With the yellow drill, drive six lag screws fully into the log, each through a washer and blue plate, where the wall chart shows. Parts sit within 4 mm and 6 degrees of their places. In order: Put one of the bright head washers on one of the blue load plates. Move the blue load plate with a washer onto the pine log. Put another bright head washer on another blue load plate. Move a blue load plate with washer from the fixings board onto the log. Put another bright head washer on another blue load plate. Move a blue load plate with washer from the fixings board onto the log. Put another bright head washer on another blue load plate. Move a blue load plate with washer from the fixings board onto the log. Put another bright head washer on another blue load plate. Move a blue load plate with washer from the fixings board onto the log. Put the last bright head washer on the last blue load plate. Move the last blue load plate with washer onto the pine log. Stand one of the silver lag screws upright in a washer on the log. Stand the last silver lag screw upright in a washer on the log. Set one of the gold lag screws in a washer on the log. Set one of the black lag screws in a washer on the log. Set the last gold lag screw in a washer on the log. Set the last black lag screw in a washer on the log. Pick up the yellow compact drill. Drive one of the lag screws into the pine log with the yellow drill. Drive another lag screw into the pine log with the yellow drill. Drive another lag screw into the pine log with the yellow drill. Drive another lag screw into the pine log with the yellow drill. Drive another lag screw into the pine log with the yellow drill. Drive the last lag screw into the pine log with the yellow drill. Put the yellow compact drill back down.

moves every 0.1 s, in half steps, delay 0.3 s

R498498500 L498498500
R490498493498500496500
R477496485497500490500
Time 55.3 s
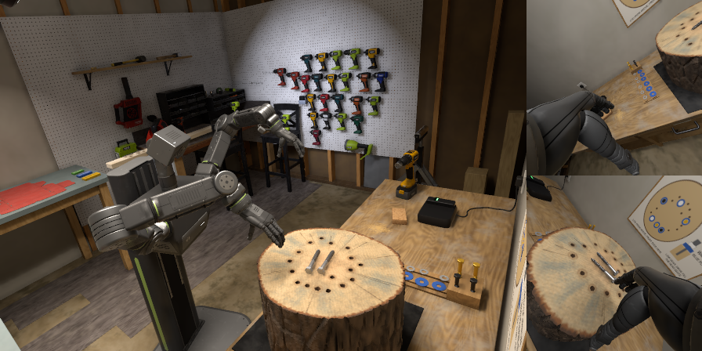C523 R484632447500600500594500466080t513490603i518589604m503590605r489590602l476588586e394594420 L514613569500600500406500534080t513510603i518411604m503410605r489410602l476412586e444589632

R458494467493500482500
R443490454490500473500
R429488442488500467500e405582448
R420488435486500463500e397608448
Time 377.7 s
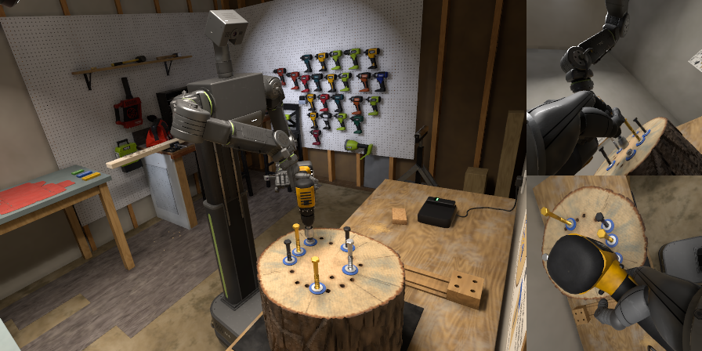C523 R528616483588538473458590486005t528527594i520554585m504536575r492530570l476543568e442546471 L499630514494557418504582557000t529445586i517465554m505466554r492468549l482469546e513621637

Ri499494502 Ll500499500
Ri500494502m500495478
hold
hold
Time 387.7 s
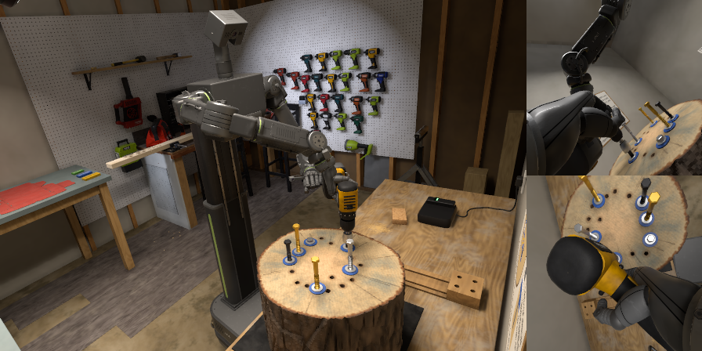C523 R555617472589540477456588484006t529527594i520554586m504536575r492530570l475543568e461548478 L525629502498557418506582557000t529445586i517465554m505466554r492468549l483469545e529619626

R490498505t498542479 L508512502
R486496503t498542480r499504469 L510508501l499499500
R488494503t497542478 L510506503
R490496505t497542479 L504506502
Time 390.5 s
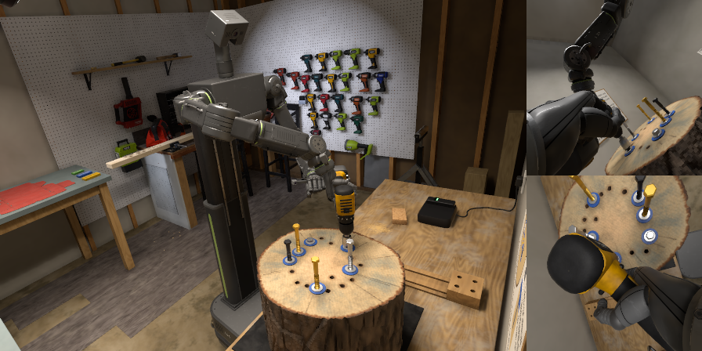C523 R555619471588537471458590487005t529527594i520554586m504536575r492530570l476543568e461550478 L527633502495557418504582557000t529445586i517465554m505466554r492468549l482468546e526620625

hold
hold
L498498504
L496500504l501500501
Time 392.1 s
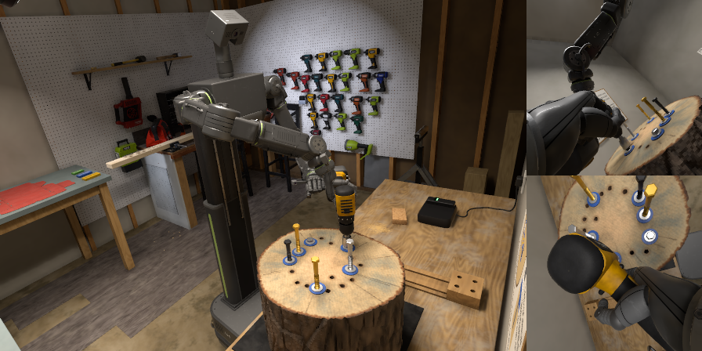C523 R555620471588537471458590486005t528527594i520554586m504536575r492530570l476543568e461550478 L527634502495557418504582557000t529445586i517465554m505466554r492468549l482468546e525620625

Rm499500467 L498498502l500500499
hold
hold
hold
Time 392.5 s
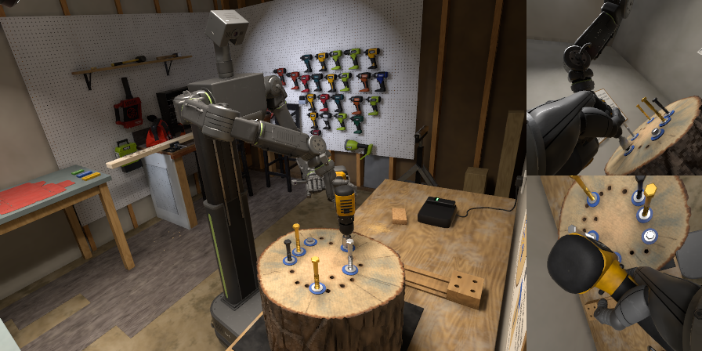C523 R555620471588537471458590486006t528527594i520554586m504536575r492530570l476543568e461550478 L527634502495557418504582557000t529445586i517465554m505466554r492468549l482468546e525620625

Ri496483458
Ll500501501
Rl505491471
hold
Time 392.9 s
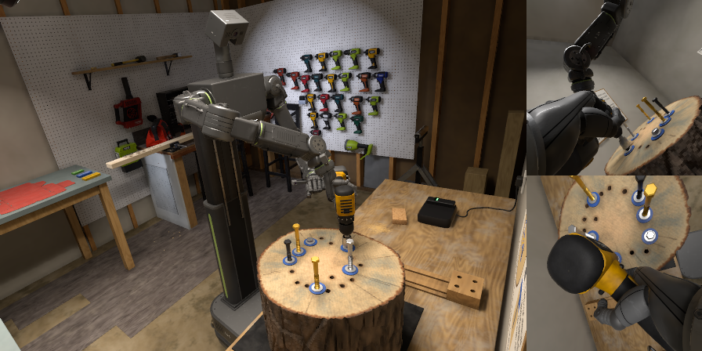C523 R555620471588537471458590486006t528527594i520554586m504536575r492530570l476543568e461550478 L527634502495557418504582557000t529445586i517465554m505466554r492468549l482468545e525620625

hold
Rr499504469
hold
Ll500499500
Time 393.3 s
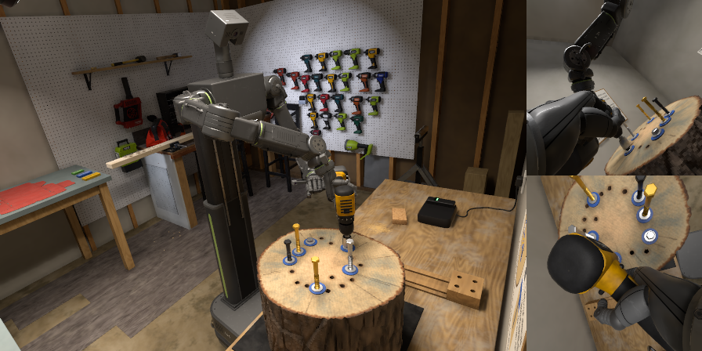C523 R555620471588537471458590486006t528527594i520554586m504536575r492530570l476543568e461550478 L527634502495557418504582557000t529445586i517465554m505466554r492468549l482469546e525620625

Ri496483459l505491470
L498498504
L498500504
R492492506
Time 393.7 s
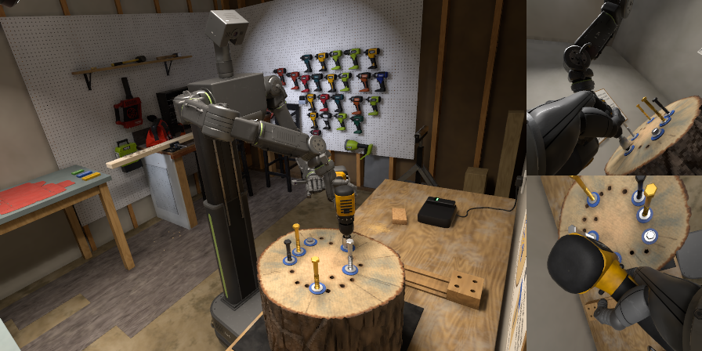C523 R555620471588537471458590486006t528527594i520554586m504536575r492530570l476543568e461550478 L527634502495557418504582557000t529445586i517465554m505466554r492468549l482469546e525620625

hold
R492492506i495483459l506492470
Rr500504469 L496500502
R490492505
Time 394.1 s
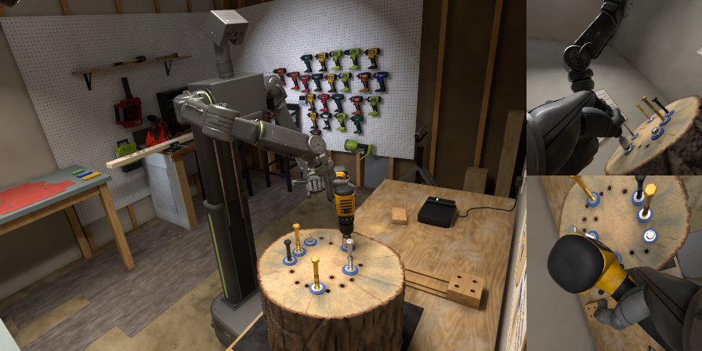C523 R555620471588537471458590486006t528527594i520554586m504536575r492530570l476543568e461550478 L527634502495557418504582557000t529445586i517465554m505466554r492468549l482468546e525620625

hold
hold
hold
Rl506492470
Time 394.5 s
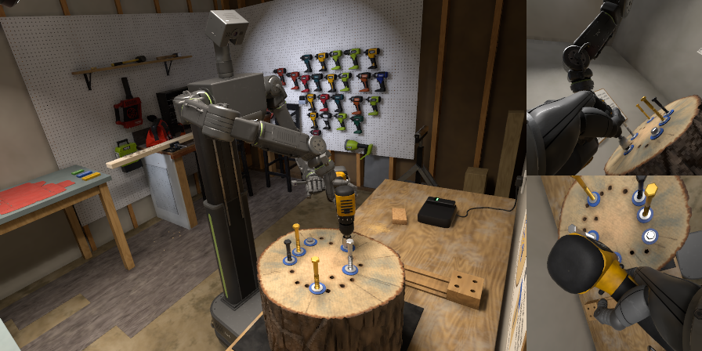C523 R555620471588537472458590486006t528527594i520554586m504536575r492530570l475543568e461550478 L527634502495557418504582557000t529445586i517465554m505466554r492468549l482468546e525620625

hold
Ll500501500
hold
hold
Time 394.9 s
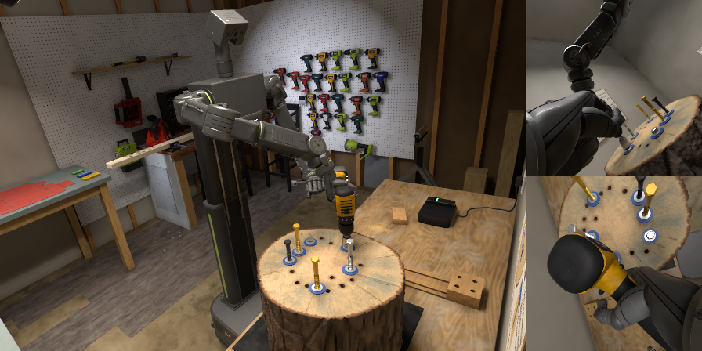C523 R555620471588537471458590486006t528527594i520554586m504536575r492530570l476543568e461550478 L527634502495557418504582557000t529445586i517465554m505466554r492468549l482468546e525620625

hold
hold
Rl505491470
Rr499504469 Ll501499500
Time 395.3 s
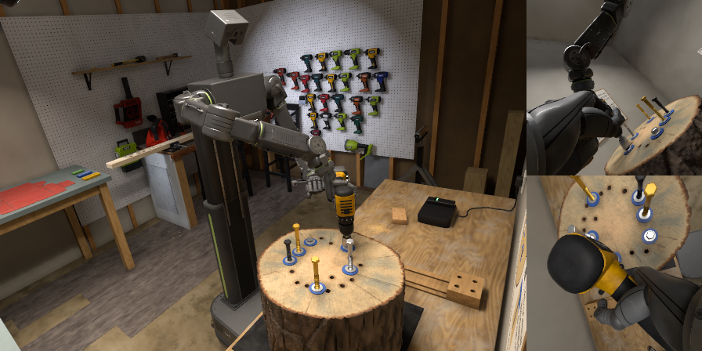C523 R555620471588537471458590486006t528527594i520554586m504536575r492530570l475543568e461550478 L527634502495557418504582557000t529445586i517465554m505466554r492468549l482469546e525620625

hold
hold
hold
hold
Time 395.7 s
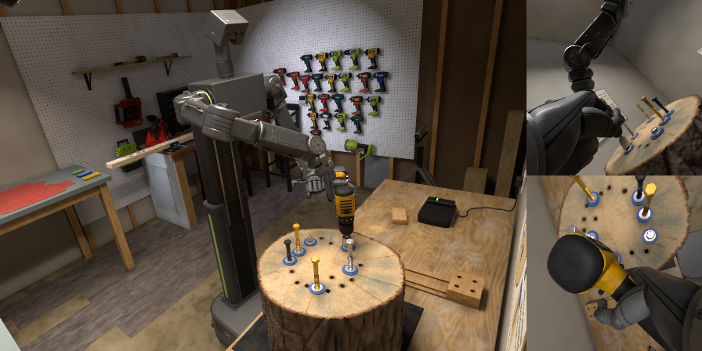C523 R555620471588537471458590487006t528527594i520554586m504536575r492530570l476543568e461550478 L527634502495557418504582557000t529445586i517465554m505466554r492468549l482468546e525620625

hold
hold
Rl506491470
hold
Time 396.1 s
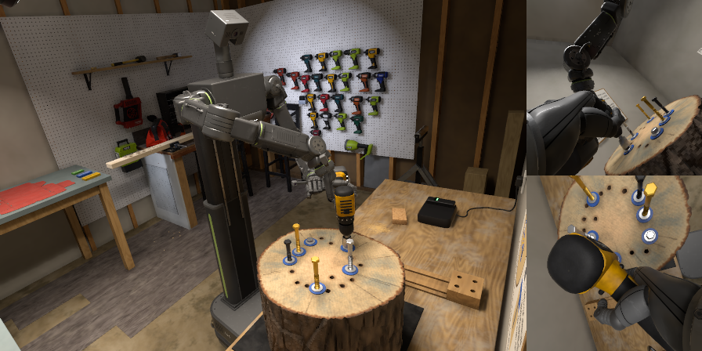C523 R555620471588537471458590486006t528527594i520554586m504536575r492530570l476543568e461550478 L527634502495557418504582557000t529445586i517465554m505466554r492468549l482468546e525620625

R492490506m500500467r500504469 L498494504l499500500
R492484506l506492470 L498488504
R492476506 L496482504
R492468506 L496476504
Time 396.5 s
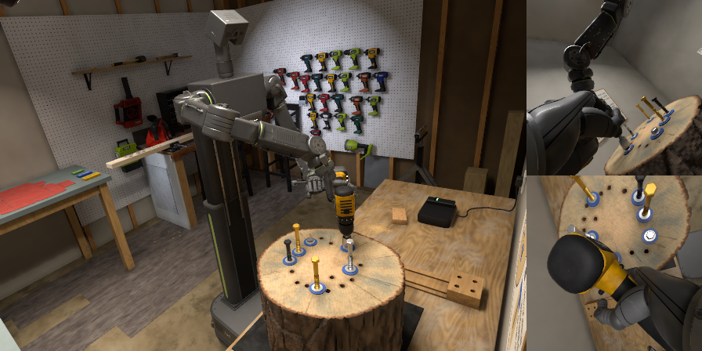C523 R555620471588537471458590486006t528527594i520554586m504536575r492530570l476543568e461550478 L527634502495557418504582557000t529445586i517465554m505466554r492468549l482468546e525620625

R494466504 L496476504
R494472504 L496482504
hold
L496494504l500501501
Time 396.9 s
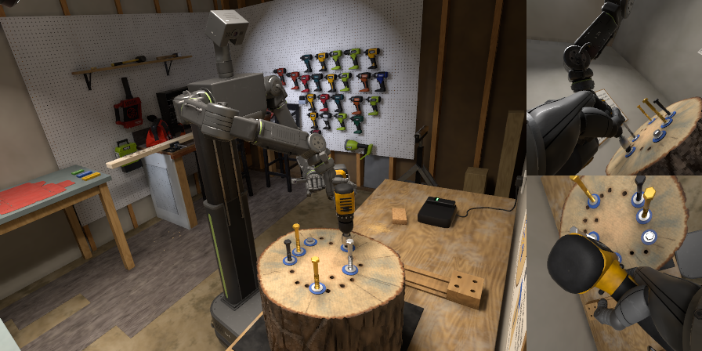C523 R554617471588537471457589486006t528527594i520554586m504536575r492530570l475543568e460548478 L527631502495557418504582557000t529445586i517465554m505466554r492468549l481468546e528619625

hold
hold
Rm499500467 Ll501500500
hold
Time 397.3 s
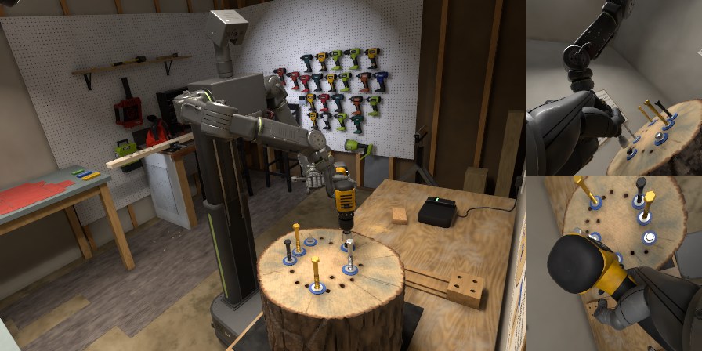C523 R555616471588537471458589486006t528527594i520554586m504536575r492530570l475543568e460548478 L527630502494557418504582557000t529445586i517465554m505466554r492468549l481469546e529619626

R494490506r499504469
Rl505491470 L496496502l500499500
hold
R492490506 Ll500499499
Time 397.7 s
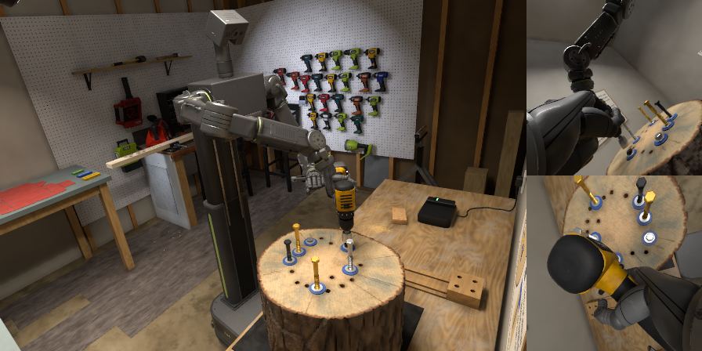C523 R555616471588537472458589486006t528527594i520554586m504536575r492530570l475543568e460548478 L527630502494557418504582557000t529445586i517465554m505466554r492468549l482469546e529619626

hold
hold
hold
hold
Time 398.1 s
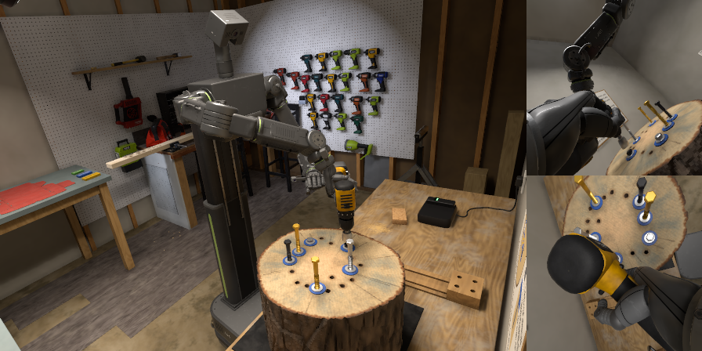C523 R555615471588537472458589486006t528527594i520554586m504536575r492530570l476543568e460548478 L526630502494557418504582557000t529445586i517465554m505466554r492468549l482468546e529619626

Rt498542479i496481465 Ll500501500
Ri498484489m499497473
Ri498494502
Ri498494502
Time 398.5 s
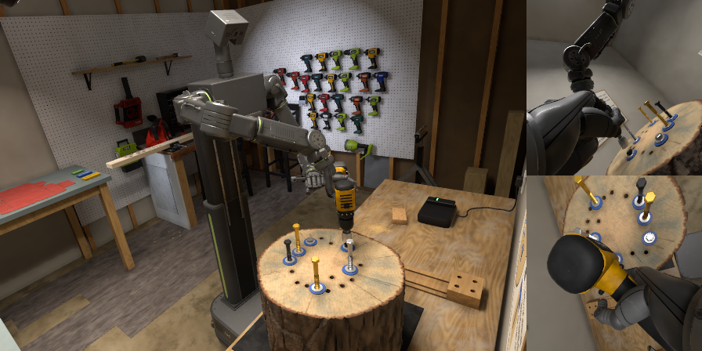C523 R555615471588537472458589486006t528527594i520554586m504536575r492530570l476543568e460548478 L526630502494557418504582557000t529445586i517465554m505466554r492468549l482468545e529619625

Ri498494502
Ri499494502 L498498504l500500501
Ri500494502m500495481l506492470
hold
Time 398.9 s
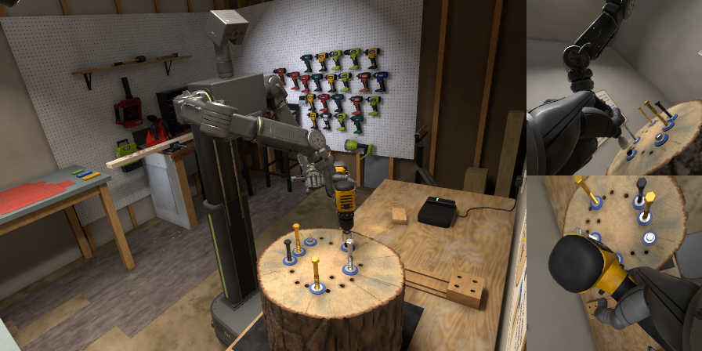C523 R555616471588537472458589486007t529528594i518559590m504536575r492530570l475543568e460548478 L526630502494557418504582557000t529445586i517465554m505466554r492468549l482469545e529619625

hold
hold
Ri500501503
Ri500494502m500495485
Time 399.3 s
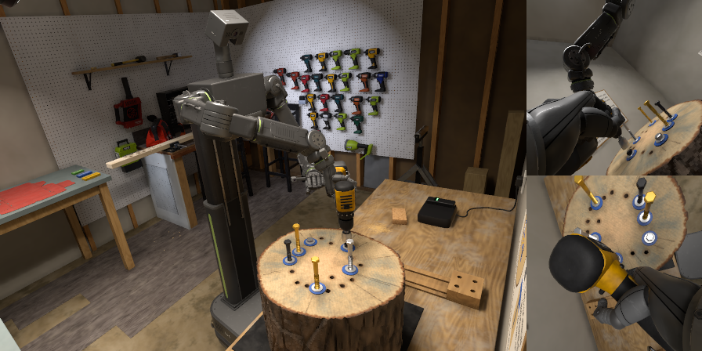C523 R555615471588537472458589486010t529527594i518562593m505537576r492530570l475543568e460548478 L526630502494557418504582557000t529445586i517465554m505466554r492468549l482469546e529619626

Ri501494502
Ri501494503 Ll501499499
Ri502494503
Ri502494503
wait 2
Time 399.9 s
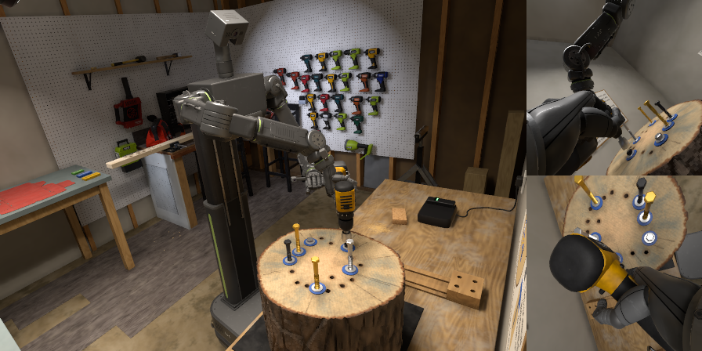C523 R555615471588537472458589486014t529526594i518569597m505537576r492530570l475543568e460548478 L526630502494557418504582557000t529445586i517465554m505466554r492468549l482468546e529619625

hold
Ri500507501
Ri498501502
Ri497497502m500495487 Ll500501500
Ri497495503
Ri499494503 Ll500501501
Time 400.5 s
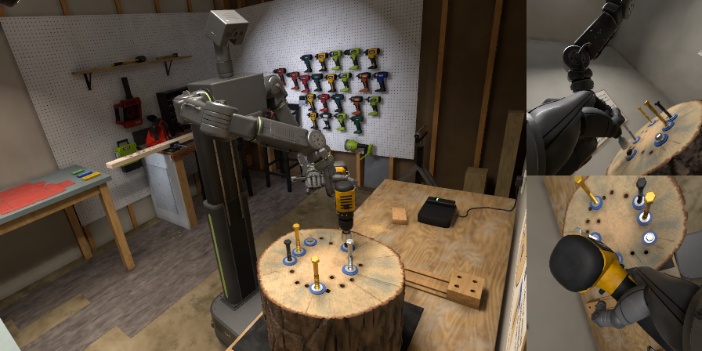C523 R555615471588537472458589486021t529523594i519577599m505538576r492530570l475543568e460548478 L527630502494557418504582557000t529445586i517465554m505466554r492468549l482468545e529619626

Ri500494503
hold
hold
hold
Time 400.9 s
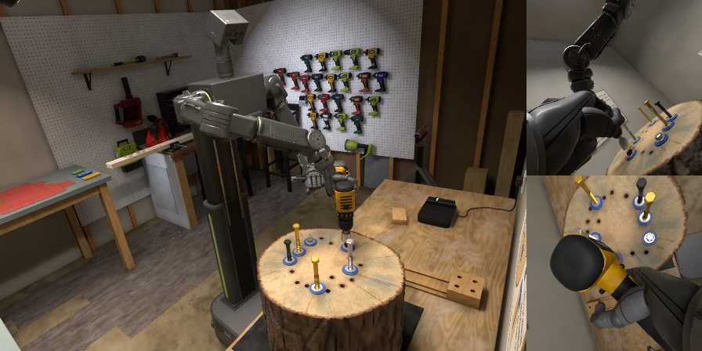C523 R555615471588537472458589486026t529520594i517581600m505538576r492530570l475543568e460548478 L527630502494557418504582557000t529445586i517465554m505466554r492468549l482469546e529619626

R496494506504498506500 L496502504l499499500
R498496506504496506500 L494506504
R498500506 L494510504
R496502504 L498510502
R494504504 L500510502l501500500
R494506504 L502510504
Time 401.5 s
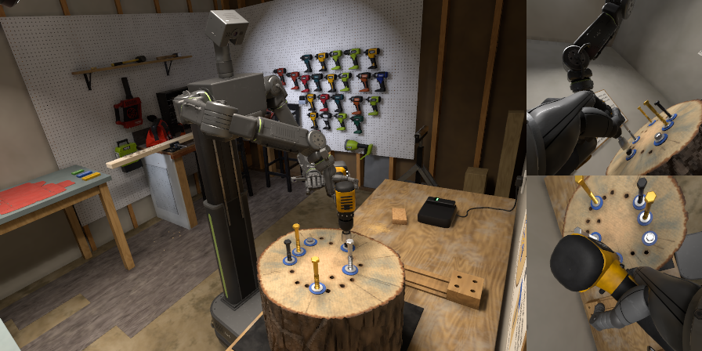C523 R555616471588538472457589485028t529519594i518582601m505538576r492530570l475543568e460548478 L526631502494557418504582557000t529445586i517465554m505466554r492468549l481468546e528619626

R494504506 L502508504
R492500506 L502506504
R492496506
Ll500501499
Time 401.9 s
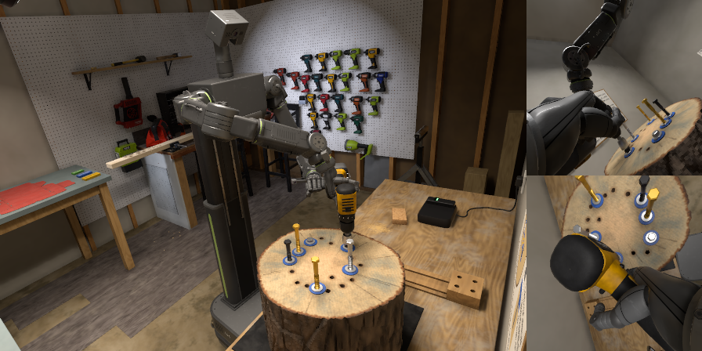C523 R555618471588538473457589485028t529519594i518582601m505538576r492530570l475543568e461549478 L527633502494557418504582557000t529445586i517465554m505466554r492468549l482468546e526620625

hold
hold
Rt498544485i500453477m500496478r500502479l506488477 L498498504
R492490507t499542487i499450446m500496476r500504476l506489473 L496498504
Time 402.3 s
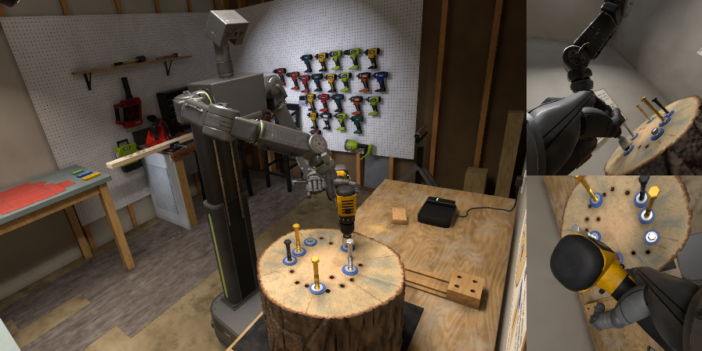C523 R555619471588538472457589485028t529519594i518582601m505538576r492530570l475543568e461550478 L527634502494557418504582557000t529445586i517465554m505466554r492468549l482469545e525620625

R491490509t497545484i499462444m500497474r499505474l506488470 Ll500500501
R491490509t495552478i498481455m500498473r499506473l506489470 L496496504
R491492509t494554477i497483457m499499471r499506472
R489492509i497483457m499500470l505491468 Ll500499500
Rt497547480m499499469r499506471l506492469
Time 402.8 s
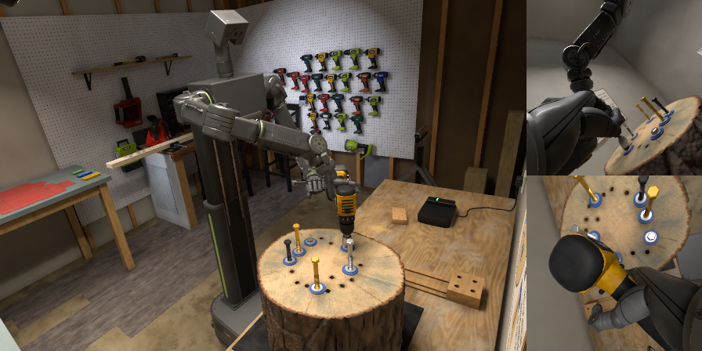C523 R555619471588538472457589486017t531517595i519556585m505537575r492530570l476543568e461550478 L527634502494557418504582557000t529445586i517465554m505466554r492468549l482469545e525620625

Rt497545479m499499468r499506470
R492492507i496483457l506493468 L498494502
Rr499506469l506492468
R492494507r499506468l506492469 Ll500500501
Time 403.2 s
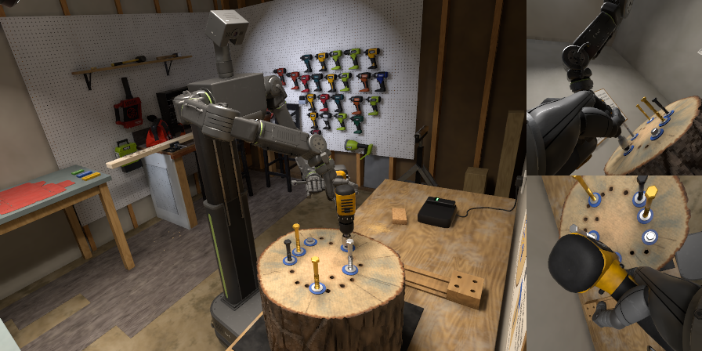C523 R555619471588538472457589486009t528524595i519555585m504537575r492530570l476543568e461550478 L527634502495557418504582557000t529445586i517465554m505466554r492468549l482468545e525620625

Rt497540480l507491469
R492494506t498540480l506493468
Ri495483457l506492469
Rt498540481
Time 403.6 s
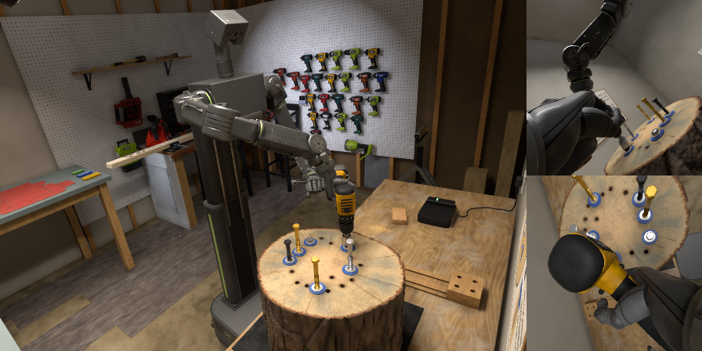C523 R555619472588538472457589486005t528528593i520555585m504537575r492530570l476543568e461550478 L527634502495557418504582557000t529445586i517465554m505466554r492468549l482468546e525620625

Rt496541479l506493468
Rt497539481l506492468 Ll500501500
Rt496541480l506492469
Rt497541478l507491469
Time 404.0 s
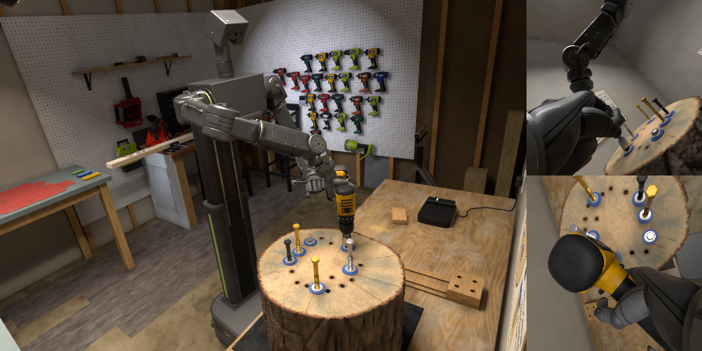C523 R555619471588538472457589486005t529528593i520555585m504537575r492530570l476543568e461550478 L527634502494557418504582557000t529445586i517465554m505466554r492468549l482468546e525620625

Rt496541479l506492468
Rl506492469
Rt497541478r500506468 Ll500500499
Rt497541479l506492468
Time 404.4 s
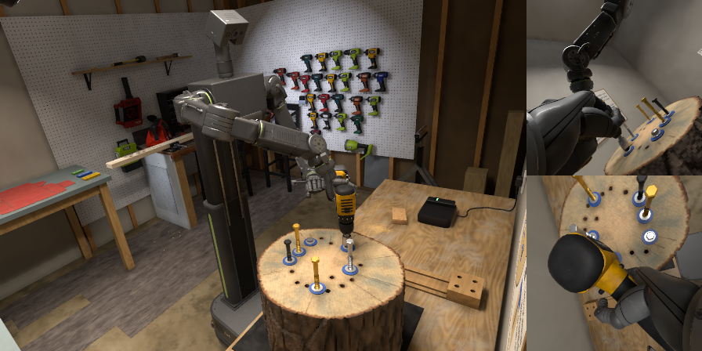C523 R555619472588538472457589486005t528528594i520555585m504537575r492530570l476543568e461550478 L527634502494557418504582557000t529445586i517465554m505466554r492468549l482469546e525620625

Rt498540480
Rl506492469 Ll500499500
Rt498539480r499506468l507491469
Rt496541479l506492468
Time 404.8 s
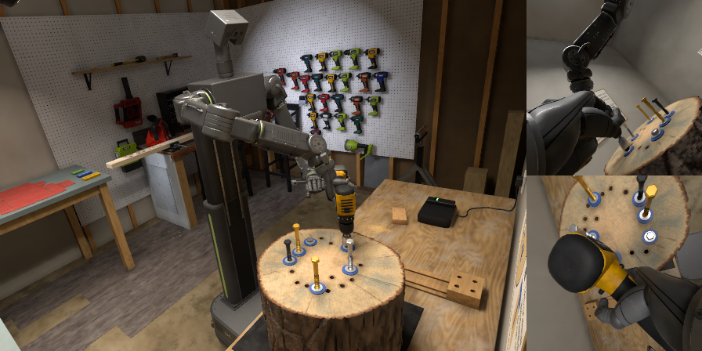C523 R555619472588538472457589486004t528529593i520555585m504537575r492530570l476543568e461550478 L527634502494557418504582557000t529445586i517465554m505466554r492468549l482469545e525620625

Rt497541478l506492469
Rt497539481i494484457
Rt497539480l506492468
Rt497539481
